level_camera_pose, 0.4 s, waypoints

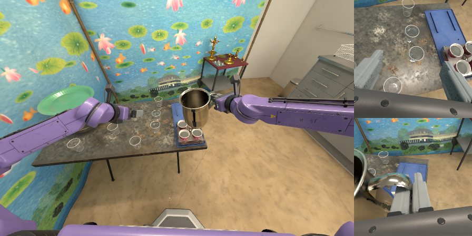R 173 341 455, -27 42 87, 93 -14 35, 7. L -221 395 411, 18 67 72, 97 -1 -24, 94. Base. Head 2 47. Camera 718, 0 73 68, 100 0 0
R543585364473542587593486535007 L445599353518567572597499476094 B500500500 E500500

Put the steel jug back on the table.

R540585360470542585594499534000
